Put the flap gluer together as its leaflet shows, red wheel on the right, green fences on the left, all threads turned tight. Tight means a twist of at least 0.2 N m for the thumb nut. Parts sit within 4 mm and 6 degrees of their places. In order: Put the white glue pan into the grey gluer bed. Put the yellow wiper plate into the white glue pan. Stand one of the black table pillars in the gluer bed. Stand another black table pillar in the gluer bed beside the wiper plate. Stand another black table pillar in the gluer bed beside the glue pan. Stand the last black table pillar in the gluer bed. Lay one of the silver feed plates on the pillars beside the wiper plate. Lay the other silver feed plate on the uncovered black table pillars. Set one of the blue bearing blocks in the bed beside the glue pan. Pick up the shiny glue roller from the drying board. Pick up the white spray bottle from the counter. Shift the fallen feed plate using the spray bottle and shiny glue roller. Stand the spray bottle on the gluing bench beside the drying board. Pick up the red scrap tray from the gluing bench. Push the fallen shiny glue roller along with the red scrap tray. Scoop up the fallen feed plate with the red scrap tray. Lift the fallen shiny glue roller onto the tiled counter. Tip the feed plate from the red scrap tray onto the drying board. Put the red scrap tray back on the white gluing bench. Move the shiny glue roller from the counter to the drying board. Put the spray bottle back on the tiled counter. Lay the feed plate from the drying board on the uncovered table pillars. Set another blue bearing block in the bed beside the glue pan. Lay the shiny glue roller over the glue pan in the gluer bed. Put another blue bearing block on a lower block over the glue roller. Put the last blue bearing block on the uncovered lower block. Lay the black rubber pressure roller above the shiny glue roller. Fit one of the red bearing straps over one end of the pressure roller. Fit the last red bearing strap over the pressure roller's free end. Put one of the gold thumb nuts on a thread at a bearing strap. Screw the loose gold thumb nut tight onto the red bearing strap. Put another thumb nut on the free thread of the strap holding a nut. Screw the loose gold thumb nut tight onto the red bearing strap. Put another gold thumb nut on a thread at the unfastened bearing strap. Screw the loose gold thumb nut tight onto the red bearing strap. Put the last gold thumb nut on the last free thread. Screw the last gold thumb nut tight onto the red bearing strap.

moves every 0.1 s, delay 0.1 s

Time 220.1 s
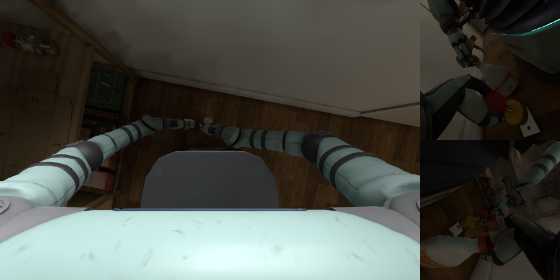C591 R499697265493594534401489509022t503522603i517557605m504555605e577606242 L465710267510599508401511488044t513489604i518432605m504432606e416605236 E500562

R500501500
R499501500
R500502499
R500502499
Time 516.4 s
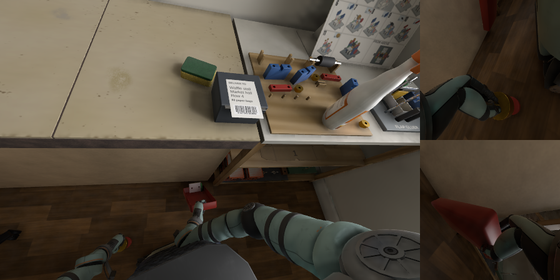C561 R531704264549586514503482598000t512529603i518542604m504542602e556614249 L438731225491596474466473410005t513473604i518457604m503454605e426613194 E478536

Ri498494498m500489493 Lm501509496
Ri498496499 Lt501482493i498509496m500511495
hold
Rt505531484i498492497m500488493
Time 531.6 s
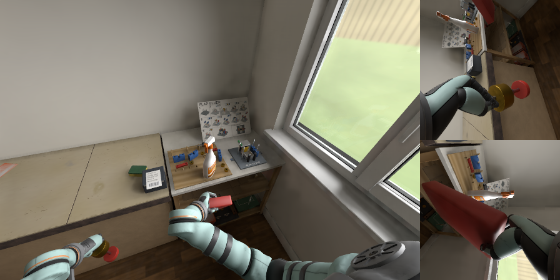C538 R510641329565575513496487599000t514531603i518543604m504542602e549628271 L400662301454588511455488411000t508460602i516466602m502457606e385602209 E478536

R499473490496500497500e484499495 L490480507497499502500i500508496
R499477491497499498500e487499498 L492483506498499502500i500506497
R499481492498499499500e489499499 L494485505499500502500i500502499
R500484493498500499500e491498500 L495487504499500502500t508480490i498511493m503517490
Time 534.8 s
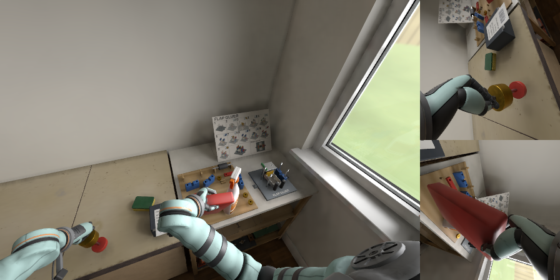C538 R509627322569572507494497600000t512531603i516543604m503542602e542627264 L394653304450587504458480412000t509460602i516470601m502457606e382595212 E478536

Lt506479488m503516490 B510501500
Lm503516491
Lt508480489m503517490
hold
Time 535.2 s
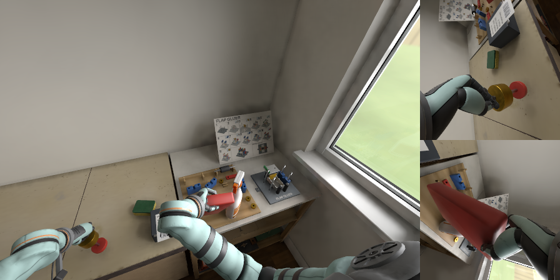C538 R509626322569572507494496600000t512531603i516543604m503542602e540627267 L393652304450587505458481412000t509460602i516470601m502457606e381595215 E478536

hold
Rt501529484 Lt506479488m503516491
hold
hold
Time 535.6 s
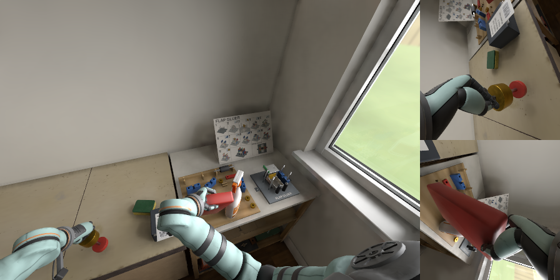C538 R509627323569572507494496600000t512531603i516543604m503542602e540627268 L393653305450587504458480412000t509460602i516470600m502457606e381595215 E478536

Lt508480489m503517489
hold
hold
L501500501t506479488m502516491
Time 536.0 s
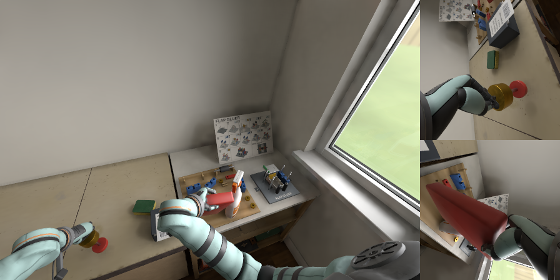C538 R509626323569572507494496600000t512531603i516543604m503542602e540627268 L393652305450587505458480412000t510460602i516470600m502457606e380595216 E478536

L501503502499500500500
L500506502498499501500
L500508502498499501500t508481490m502518489
L500509503498499501500
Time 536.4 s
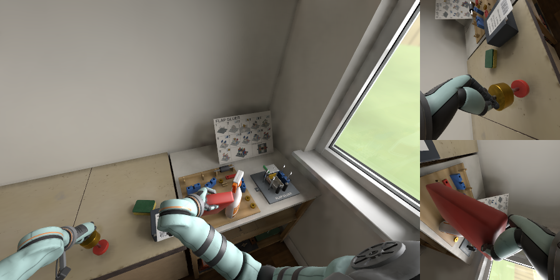C538 R509626323569572507494496600000t512531603i516543604m503542602e540627268 L393656306450586502459478412000t509459602i516470600m503456607e382596217 E478536

L500510503498499501500t506479488m502517490
L501509502498500501500
L501506501t508481489m503518489
L501504501
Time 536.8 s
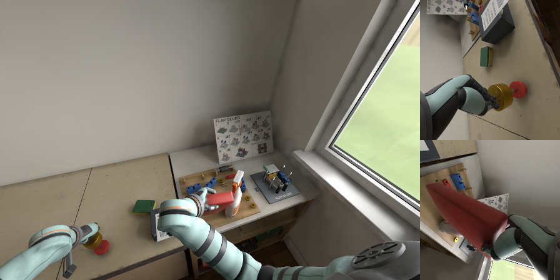C538 R509626323569572507494496600000t512531603i516543604m503542602e540627268 L392661307448586499459475412000t509459602i516470600m502457606e384598220 E478536

L502503500500499500500
L501502499t506480489m503516491
L501501499500500500500
L502501499
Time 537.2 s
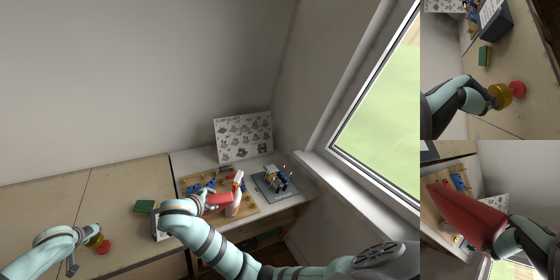C538 R509626323569572507494496600000t512531603i516543604m503542602e540627268 L392663308448586498460474412000t509459601i516470600m502457606e385600221 E478536

L501500499
hold
hold
L501497498501500497500t505483491i499507496m502513493
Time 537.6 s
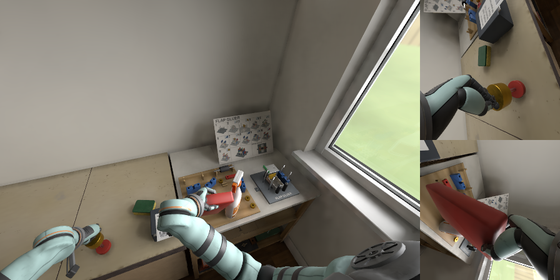C538 R509626323569572507494496600000t512531603i516543604m503542602e540627268 L392664308449586498460474412000t510459601i516470600m502458606e385600221 E478536

L501497498501500495500t502493497i499503498m501506497
L501497499501501494500t500501500i500500499m499500500
L501496499501501493500i500500499m500500499
Rt500529484 L501495499502500494500t501501500i500499500m500500499
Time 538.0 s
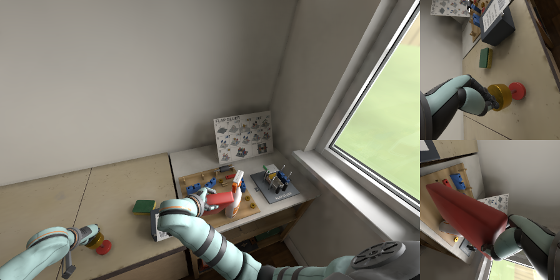C538 R509626323569572507494496600000t512531603i516543604m503542602e540627268 L392664307456590500457479412000t509460601i516470600m501456607e384599220 E478536

L501495499502500494500t501502500i500499501m501500499
L501495498501500494500t501505501i500496502m500498499
L501495499501500494500t503509503i501484504m501494499
Lt503509503i502480504m501495498
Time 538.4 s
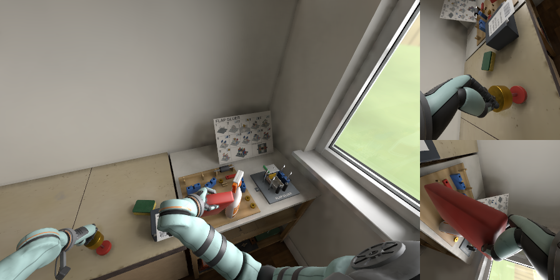C538 R509626323569572507494496600000t511531603i516543604m503542602e540627268 L392663307464593501456484412000t508461601i516469601m501451607e382597218 E478536

L501497499501500499500t504508503i502477504m502497498
Lt504507502i502477504
Li501480503m502506497
Li500486502m502508497
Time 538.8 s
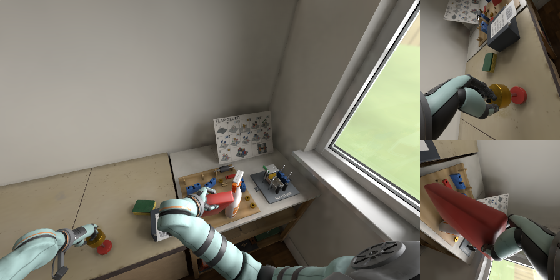C538 R509626323569572507494496600000t511531603i516543604m503542602e540627268 L392662307466594502455486412011t511470604i519449604m502442606e381596218 E478536

Lt501501501i499489502m502510497
Li498491503m502511497
Lm502513497
Li498491503m502514496
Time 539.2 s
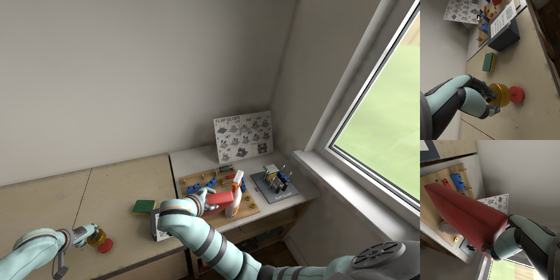C538 R509626323569572507494496600000t511531603i516543604m503542602e540627268 L392662307466594502455486412013t512471605i519448604m503443606e381596218 E478536

Li498491503m502515496
Lm502515495
Li498490502m501515494
Lm501515494
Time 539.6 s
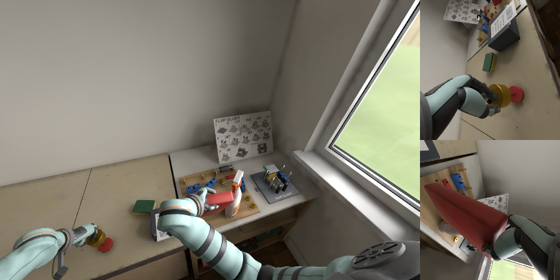C538 R509626323569572507494496600000t511531603i516543604m503542602e540627268 L392662307466594502455486412010t512471605i518451605m503446606e381596218 E478536

Lt500497499i499496501m501509496
L501498500501500499500t501493498i499502500m501506498
L502499501501500497500t502484494i499509497m501507497
L502499501500500497500t503476489i499515493m501510495
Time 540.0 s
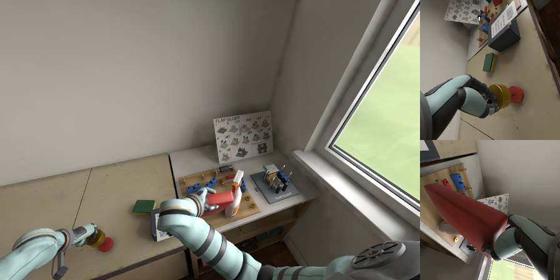C538 R509626323569572507494496600000t511531603i516543604m503542602e540627268 L392662307468595503455487412004t513467604i518453605m503448606e381596218 E478536

L502499500500501497500t503478488i499514492m501510495
L502499500500501497500t502487494i498509495m501507497
L502498501500500497500t503494498i497506498m501503499
L502498501501500497500t503491495i497507497m501505498
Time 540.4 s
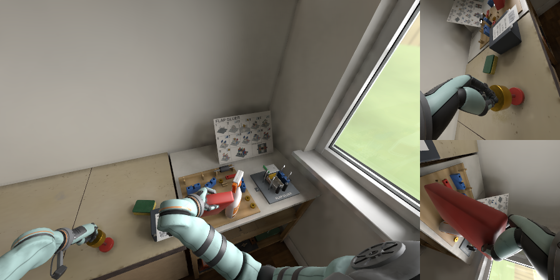C538 R509626323569572507494496600000t511531603i516543604m503542602e540627268 L393663308472596503454489412000t511457600i519458603m503453604e381595218 E478536

L502499500501500496500t504491495
Lt504492496
Lt504493497i500506497m501505498
Li500506498
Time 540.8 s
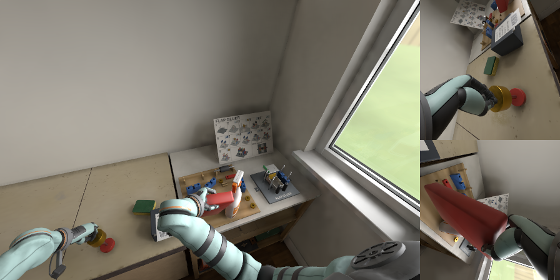C538 R509626323569572507494496600000t511531603i516543604m503542602e540627268 L393663308476597503454492412000t510457600i517458603m503452604e381595219 E478536

Lt504494497i500505498
Lt504494498i499504499
L501499500t504495499i499503499
Lt504496499m500504499
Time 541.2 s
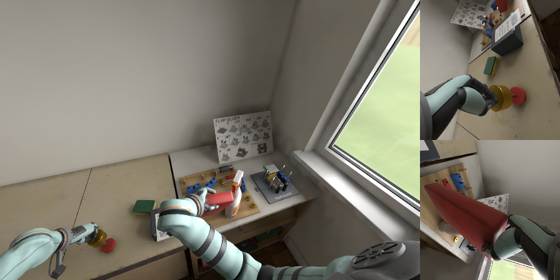C538 R509626323569572507494496600000t511531603i516543604m503542602e540627268 L393663308476597503454492412000t510457600i518458603m503452604e381595219 E478536

L504499500499500502500t504497499i499503499
L506499500499500504500t503499500i499501500
L507500500499500505500t503501501i499500500m501503499
L507500500499500506500t503503501m501502499
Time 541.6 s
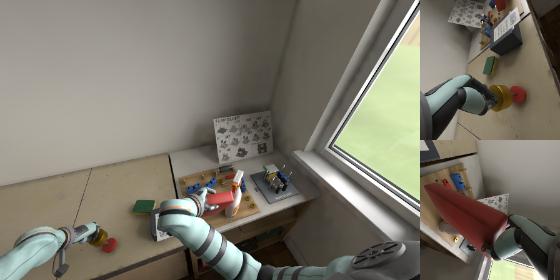C538 R509626323569572507494496600000t511531603i516543604m503542602e540627268 L394663309472596503454489412000t510458601i518458604m503452605e381596219 E478536

L507500500499500505500t503509503i500495502m501501501
L506501500499499504500t503509503i500494502
L504502500i500493502m501502500
L501504499i500493502m501504499
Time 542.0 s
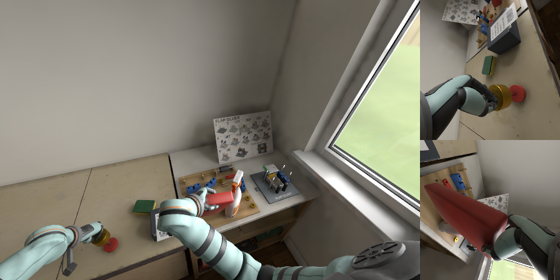C538 R509626323569572507494496600000t511531603i516543604m503542602e539627268 L397663309466594501456485412000t511466604i518458604m503451606e383598221 E478536

L500506499500500501500i500492503
L500507498i500491503m501505498
Li501489503
Li501487504
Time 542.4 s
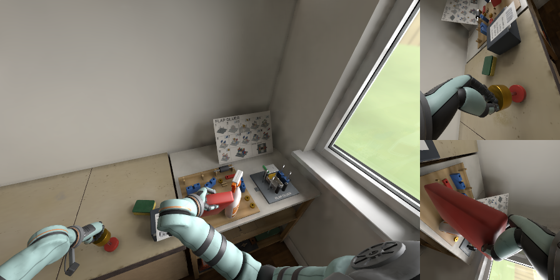C538 R508627323569572507494496600000t511531603i516543604m503542602e539627269 L397663310465594502456485412000t512469605i517459603m503452606e383599221 E478536

Li501486504m501504498
Li501485504
Li501484504m501505498
L498506498500500498500i501483505
L498506498501501496500i501482505
